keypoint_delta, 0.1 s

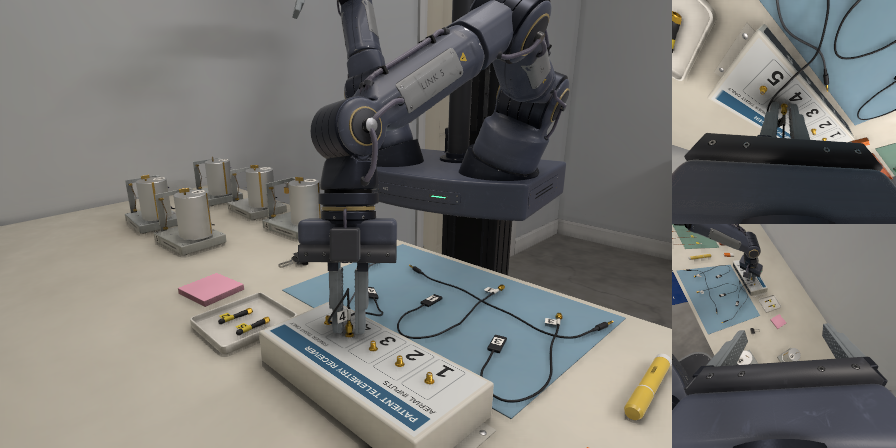R -127 -125 1022, -11 59 -80, -90 -40 -17, 110. L 4 289 503, -3 97 -25, 99 0 -13, 15. Camera 346, -1 32 95, 100 4 0

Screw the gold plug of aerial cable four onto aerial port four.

R500500500499501500499500500 L488500500513500510530500489
